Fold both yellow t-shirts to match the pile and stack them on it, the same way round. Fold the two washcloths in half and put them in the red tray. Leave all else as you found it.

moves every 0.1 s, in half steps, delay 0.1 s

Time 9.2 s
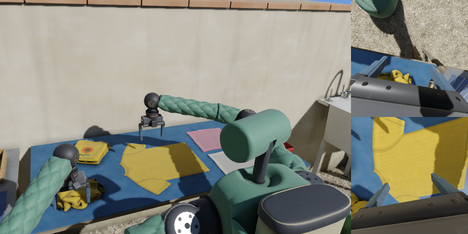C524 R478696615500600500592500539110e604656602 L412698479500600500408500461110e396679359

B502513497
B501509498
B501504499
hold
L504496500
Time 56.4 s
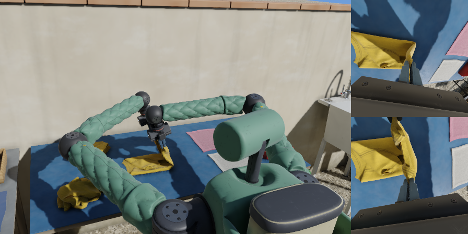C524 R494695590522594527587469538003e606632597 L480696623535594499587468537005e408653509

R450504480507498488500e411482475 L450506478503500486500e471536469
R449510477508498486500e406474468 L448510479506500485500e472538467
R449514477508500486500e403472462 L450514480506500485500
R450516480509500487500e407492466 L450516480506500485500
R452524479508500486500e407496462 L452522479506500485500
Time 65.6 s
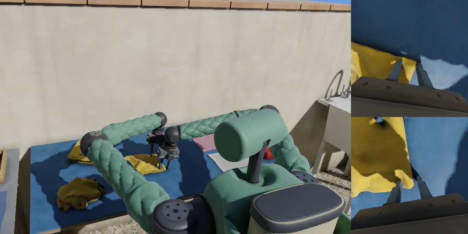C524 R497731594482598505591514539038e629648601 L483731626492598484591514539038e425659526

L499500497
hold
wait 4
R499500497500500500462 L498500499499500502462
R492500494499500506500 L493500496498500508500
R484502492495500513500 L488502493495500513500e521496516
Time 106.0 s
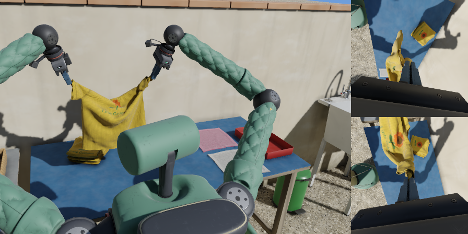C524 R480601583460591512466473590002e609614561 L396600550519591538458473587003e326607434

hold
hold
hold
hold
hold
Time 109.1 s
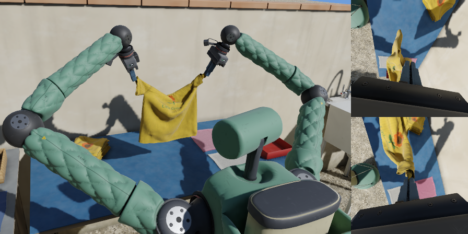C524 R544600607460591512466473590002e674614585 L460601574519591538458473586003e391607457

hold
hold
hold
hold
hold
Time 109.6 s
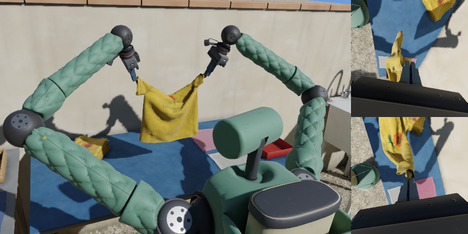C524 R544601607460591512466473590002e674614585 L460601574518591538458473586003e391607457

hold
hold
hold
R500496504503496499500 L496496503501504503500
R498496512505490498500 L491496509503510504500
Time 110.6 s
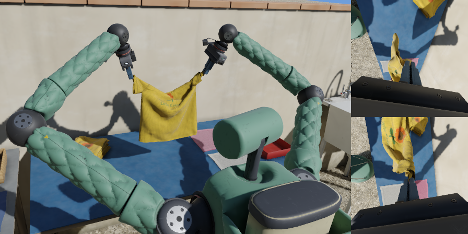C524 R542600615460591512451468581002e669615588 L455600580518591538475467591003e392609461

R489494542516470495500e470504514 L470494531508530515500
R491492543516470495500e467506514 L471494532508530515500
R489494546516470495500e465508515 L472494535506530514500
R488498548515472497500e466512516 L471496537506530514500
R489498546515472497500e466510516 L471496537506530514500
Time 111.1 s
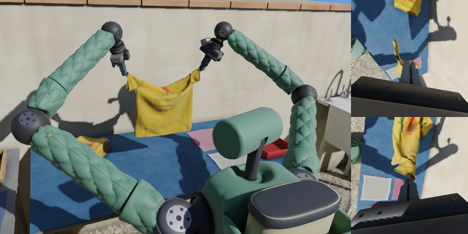C524 R538599628461591514430461559002e663615590 L447599589517591538506460592003e393610467

R490496544516470495500e462508516 L474498536509530514500
R489494542516470495500e461504513 L477496535509530514500
R488496544517472493500 L475494534508528518500
R487496545520474492500 L476496537509526521500
R488498544523476492500 L478498538509526521500
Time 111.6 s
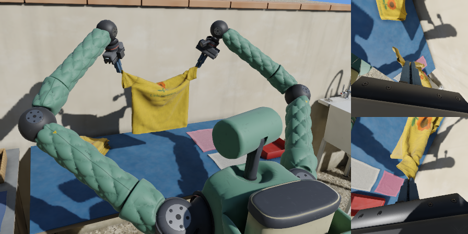C524 R535599640461591516415458533002e656616593 L439599600515591540535458584003e395611473

R488498544524476493500 L478500538509526521500
R490498544524476493500 L475498539510524524500
R488500544523474492500e470502509 L478498538510524524500e515500531
R489500542523476492500 L478498538511524522500e514500530
R489498542522476493500 L478498536511524522500
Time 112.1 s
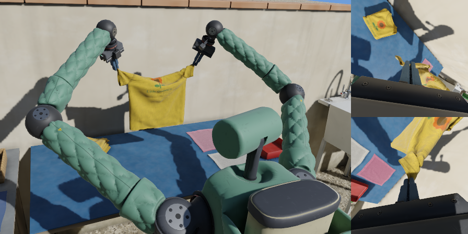C524 R531600653463589526408461505002e650616594 L432600610507589544561461569003e398611479

R491500543524476493500 L478500538511524522500
R490500544524476493500 L478502538511524522500
R488502544523476492500 L479502539510524524500
R489502542523474492500 L479500539510524524500
R490502540523476492500 L482500538509524521500e514508533
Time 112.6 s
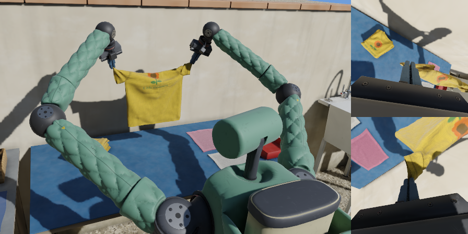C524 R528601665463586535407470477002e646616595 L426601621501586551581469550003e399612483

R492502536521478495500e476508507 L482502534508522518500e511508531
R492500528516482495500 L488500527508518515500
R496498516511488497500 L493500517505512512500
R499498506 L499498506
L500496500
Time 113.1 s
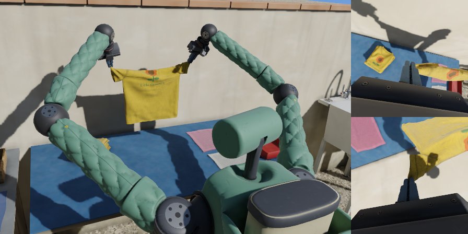C524 R525602673461582542412480457002e644617596 L422602629497582557592480534003e401613487

hold
hold
hold
hold
R503498499
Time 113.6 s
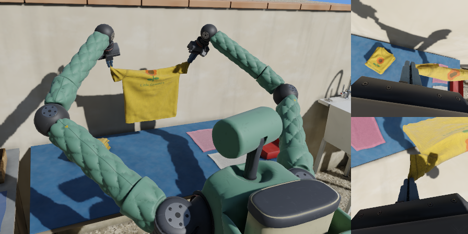C524 R525602674461582542412480457002e644617596 L422602630497582557592480533003e401613487

L504498497
R504496497
L504496497
hold
hold
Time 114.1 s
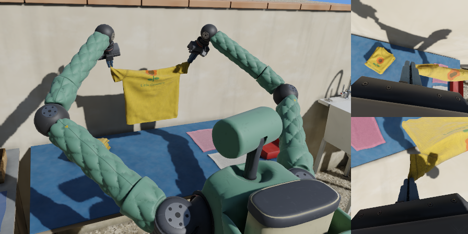C524 R526602674461582542412480457002e644617596 L422602630497582557592480533003e401613487

hold
hold
hold
hold
hold
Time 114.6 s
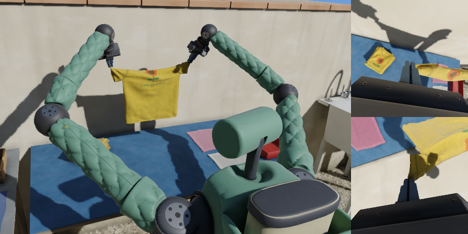C524 R526602674461582542412480457002e644617596 L422602630497582557592480533003e401613487

hold
hold
hold
hold
R499502506 L497502505
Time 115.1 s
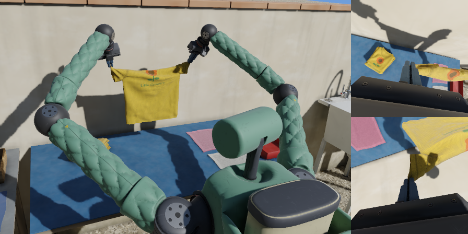C524 R526602674461582542412480457002e644617596 L422602630497582557592480533003e401613487

R496510516503500499500 L494508515502500501500
R488522530504500500500 L488522532503500504500
R482532542504500500500 L482532542503500504500
R479540548505500498500 L479540548504500505500e516522542
R480546550507502499500 L478544550504498505500e517522541
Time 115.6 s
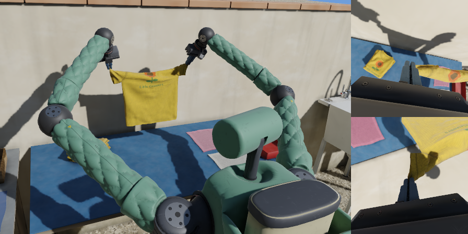C524 R523607681461581544412481456002e641620598 L419608637496581558593481533003e402615491

R483546545507502499500 L480544546504498505500
R484546543506502501500 L483546541504498505500
R483552541506500501500e463530514 L484552539504500505500
R484554539506500501500e466532513 L481556540504500505500
R486554535e467534512 L485556537504500502500
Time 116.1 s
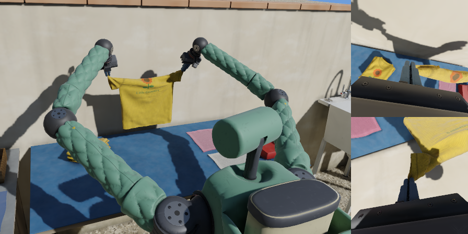C524 R517621694462579548411484456002e636626600 L413621650492579561593484533003e404621497

R486558535504500502500e466540513 L486558535504500500500
R488558530e471540512 L488558530504500500500
R492564523503500504500e476544515 L490564522504500502500
R498564504e497544510 L501562503504500502500
R508564486502500501500 L506562485
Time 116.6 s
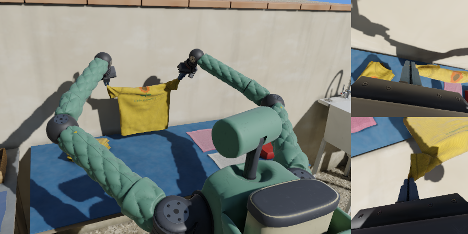C524 R514638702461577550412483456002e633634603 L410638658491577563593484533003e404629501

R515560467 L514558469
R518554458 L517558459e480530482
R522554455 L520552454e479528480
R523550453498500499500 L522550450496500498500e481528481
R521550448496500498500 L523550449
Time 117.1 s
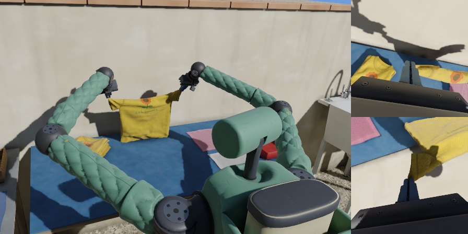C524 R518654693461577551412484456002e645642603 L414654649491576564593483533003e396636492

R522548446 L524548447496500500500
R524544447496500498500 L523544444
R523540449 L523538449496502500500
R516524466 L516524466
hold
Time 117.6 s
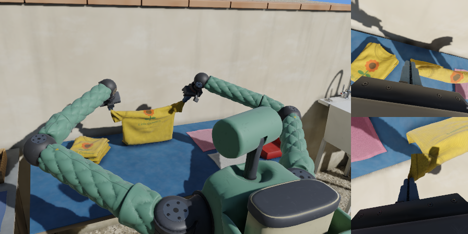C524 R523666680462578549411484457002e657648601 L419666636492578561593484533003e389641482

L503498499500500500500
L500498500
hold
R502496496
L502494496
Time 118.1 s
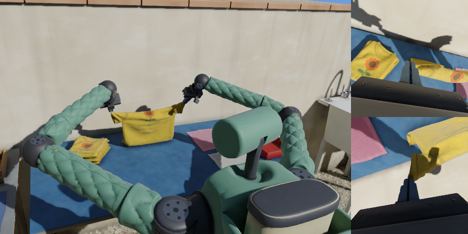C524 R523667680462578549411484457002e658649601 L419667636492579561593484533003e389642481

L502494496
hold
R501496498
hold
hold
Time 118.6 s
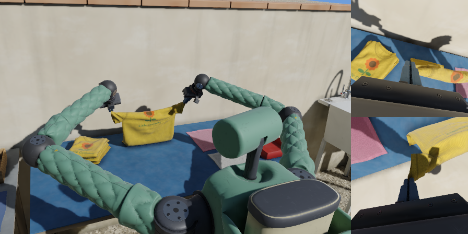C524 R523667680462578549411484457002e658649601 L419666636492579561593484533003e389642481

hold
hold
hold
R512516477499500497500e502506501 L510516476e498508499
R521536457e520514497 L519536456498500499500e491514484
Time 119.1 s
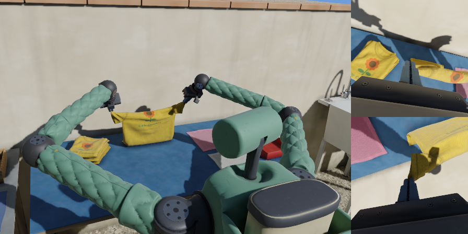C524 R523667679462578549411484457002e658649601 L419667635492579561593484533003e389642481

R525544445498498499500 L523544444498500499500
R523546444496498498500 L524544447496500500500
R524550447 L524550447
R521550448496500498500 L523548449
R524548447 L522548446498502499500
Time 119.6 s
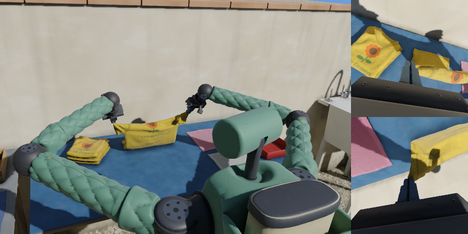C524 R529679666463580548411485457002e667653598 L425679622491580560593485534003e384646473

R522546446496500498500 L524546447496502498500
R524548447e522518493 L524546447e493516483
R521548448 L524546447497500501500
R523546449 L522546446
R524546447498500499500 L523548449
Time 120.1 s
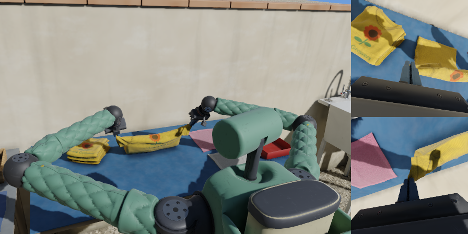C524 R535692653464581546411485457002e676657595 L431692608492581558593485534003e380650463

R523546449 L522546450498500499500
R523548449 L524548447
R524546447 L524546447
R525546445499498497500 L524546447498500499500
R523546444 L525546445e493516478
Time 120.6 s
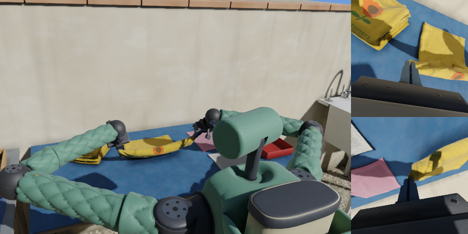C524 R541705639464581546411485457002e684663591 L436705595492581558593485534003e378656455

R524544447498500499500 L522544446
R524544447 L522544446
R524544447 L525544445
R525544445 L525542445
R523540444e515516490 L525542445
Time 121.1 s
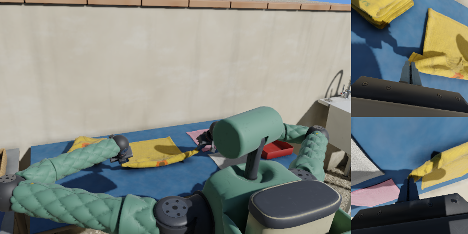C524 R546718626465582545411485457002e691668588 L442717581492582557593484534003e376661447

R524540442e515514490 L523542444
R523536449 L523534449
R518526462 L516526461
R511516474 L511514474
R505506487 L507506488
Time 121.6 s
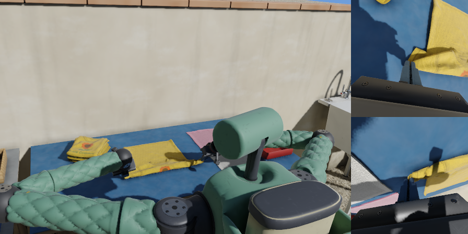C524 R552727613465582545411485457002e696672584 L447727569492582557593485534003e375666440

R503502495
hold
hold
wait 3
R500498500 L500498500
hold
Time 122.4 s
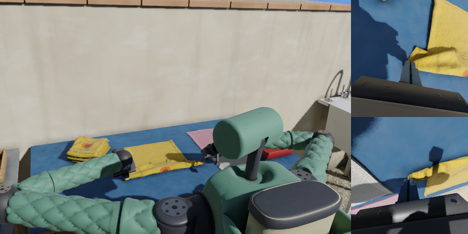C524 R552728612465582545411485457002e697672583 L448728569493582557593485534003e375666439

hold
hold
R503496499500500500533 L502496496499500502533
R503494499 L502494496
hold
R502492496 L500492496e500494504
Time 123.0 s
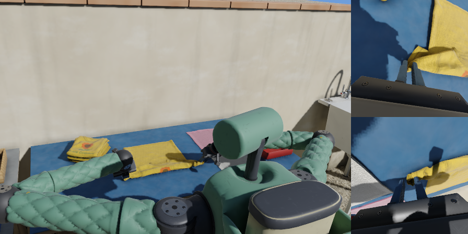C524 R552727613465582545411485457035e697672583 L448727568492582557593485534024e375666439

R508484493498500499500 L498484490499500497500e498490499
R514474487494502499500 L500472482496500495500
R520456479487504500500 L500456470490498490500
R524440476479506500500 L499440468485494485500
R515444485476516498500 L500444479482484486500
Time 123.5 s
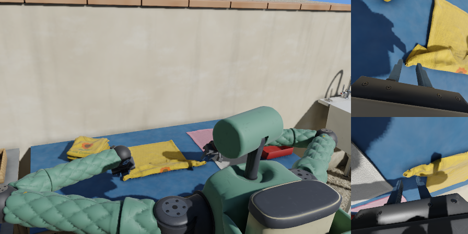C524 R555721610466585540410483460035e699669582 L447721564496585552591482536036e374663436

R499458497477526497500 L503456499480474487500
R485466508478530495500 L503468515480468487500
R480472512476530494500 L504470522480468487500
R476472512476532494500 L506472526482468488500e509478564
R470470514478532495500e436482536 L509470530482468488500e512478570
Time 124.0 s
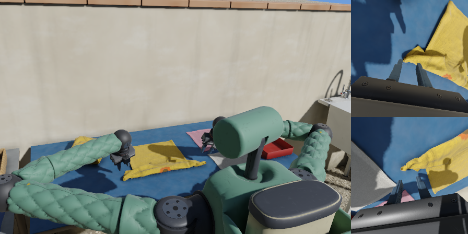C524 R553711611477593527403480486035e693664586 L448711566496593536577480560036e375657443

R467474514478532495500 L510474532482468488500e514484571
R464476517478532495500 L510478537481470485500e518482573
R461484518478530495500 L509482539481470485500e519488571
R460484520480530496500 L511484540482470488500
R460486520480532496500 L511486540482468488500
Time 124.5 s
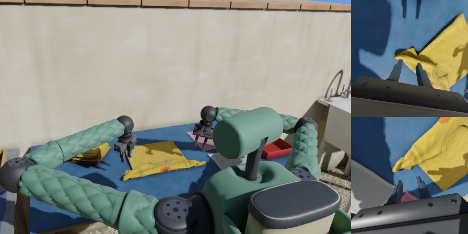C524 R544706615487598513403485518035e678660594 L450706576501598518555484582036e379652459

R461488518478532495500 L511488540482468488500
R464492517478530495500 L510492537482468488500
R465494515479530493500 L511494535481470490500
R466496513482530488500 L512496533478470495500
R466498513483528484500e422494522 L513498532475472500500e535488575
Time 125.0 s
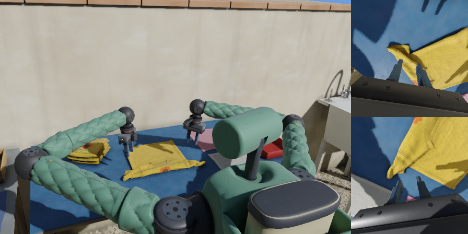C524 R533704620494600495412497547035e663659600 L452704586508600502528496596036e384651474

R466500513484528480500e414492520 L513502532474472502500
R466504513484528480500e415498518 L512502533474472502500
R465508511484528480500 L512506533474472502500
R464508512484528480500 L513506534474472502500
R467514512484528480500 L515514531474472502500
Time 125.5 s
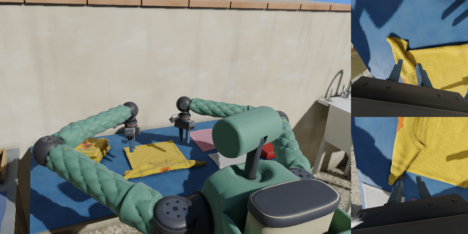C524 R524706624509597479428520566035e644657605 L455706595509598480502520598036e393647491

R464512512482528479500 L516514534472472501500
R464516512484528480500 L514516533474472502500
R463518510484528480500e414502504 L515518535474472502500
R463520510484528480500e414484500 L516518534474474502500
R468516510484526483500e420494498 L514520530477476501500e552524568
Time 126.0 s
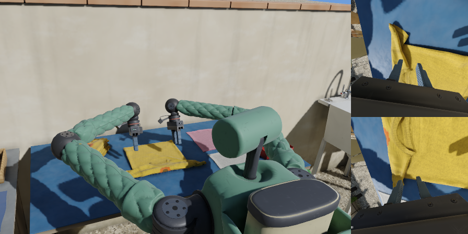C524 R514711628519590460453544577035e625659607 L459711605516590459478543587036e403650507

R476514507489518487500 L511516522483480502500
R484508505495512493500 L508506515490488502500
R493504501497506496500 L506502506496494500500
L503498499
hold
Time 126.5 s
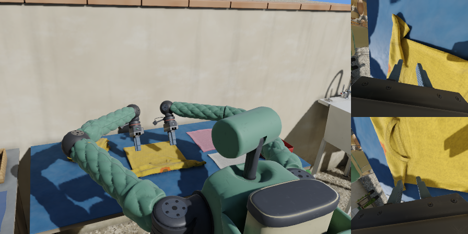C524 R509714630521585451467553578035e615658607 L461714610521585451467553578036e410653516

hold
R503502495502500501500 L503502495
R504508488 L507506488502500501500
R509514480504500502500 L511514479504500502500
R511520472505500503500 L515520472505500503500
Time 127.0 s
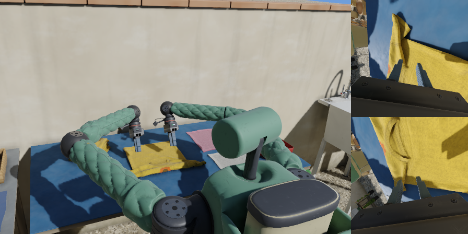C524 R509716629521585452467552578035e615658607 L461716608521585452467552579036e409654515

R512522468505500503500 L517524468505500503500
R513526466505500503500 L517526464505500503500
R514528465505500503500 L517528464505500503500e492516494
R514528465 L516526466504500502500e494514494
R513526466502500501500 L515524467e496514495
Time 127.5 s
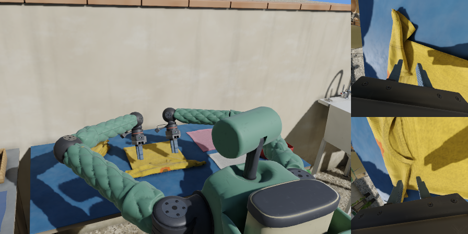C524 R512723620519588456466548581035e623661607 L465723600518588456465547581036e404656509

R514526469e504518500 L513524471
R513520475 L510516478
R508510484 L508510486
R505504491 L505504491
L502498496502500501500
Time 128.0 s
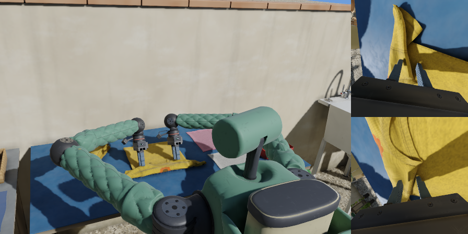C524 R515729614518588456466547581035e627663607 L468728594518588456466547581036e401657506

L501496498
hold
R501496498504500502500 L502498496502500501500
R502500496513500505500 L503498495512500504500
R502502496522500510500 L504500493520500509500
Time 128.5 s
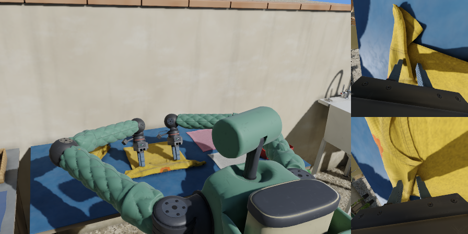C524 R515729614518589458465546582035e627663607 L468729594518589458465546582036e401657505

R503502495527500512500 L506500489527500512500
R503500495527500512500 L506502489529500513500
R503502495527500512500e514490499 L505504491528500511500
R502504496526500511500 L504504493527500510500
R502500496517500507500 L503502495517500507500
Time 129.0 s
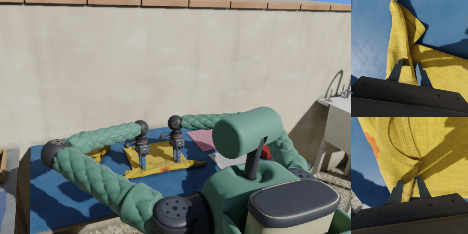C524 R515730613508598481462521590035e635660606 L469730592508598481462521590036e396655498

hold
hold
hold
R501498498
hold
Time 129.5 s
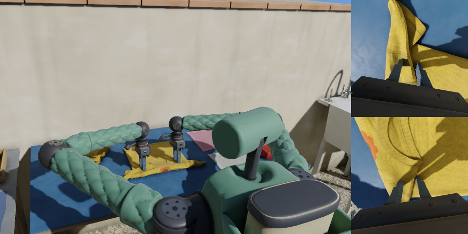C524 R515730613506599485461516591035e637658606 L469730591506599486462516591036e395654496

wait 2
R504500493500500500464 L504498493500500500464
R506502489 L506500489
R507500488 L507500488e503502506
R507498488 L506500489
L504500493
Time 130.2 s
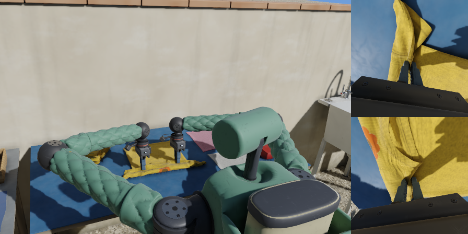C524 R516731612506599485461516591005e637659606 L469731590506599486462516591004e394654495

hold
hold
hold
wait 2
R502492496 L502492496
R503482495 L503482495
